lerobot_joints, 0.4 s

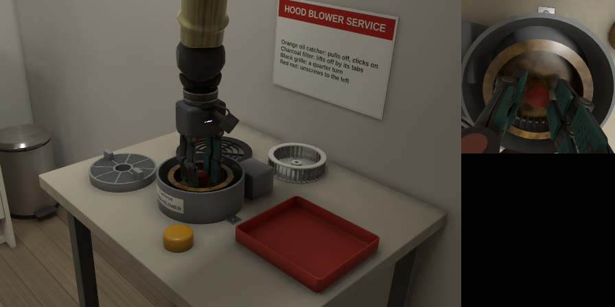R joints 111 8 13 98 130 20 161, 717 -172 63, 0 0 -100, -90 43 0, 37. Torso joints 798. Camera 3 -684 532, 76 47 -44, 54 -84 2
{"j1.pos": 111.0, "j2.pos": 8.2, "j3.pos": 13.4, "j4.pos": 98.1, "j5.pos": 130.2, "j6.pos": 20.5, "j7.pos": 160.6, "grip.pos": 33, "t1.pos": 797.7}

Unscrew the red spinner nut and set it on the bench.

{"j1.pos": 110.9, "j2.pos": 8.3, "j3.pos": 13.6, "j4.pos": 98.0, "j5.pos": 130.0, "j6.pos": 20.6, "j7.pos": 160.2, "grip.pos": 10, "t1.pos": 797.6}
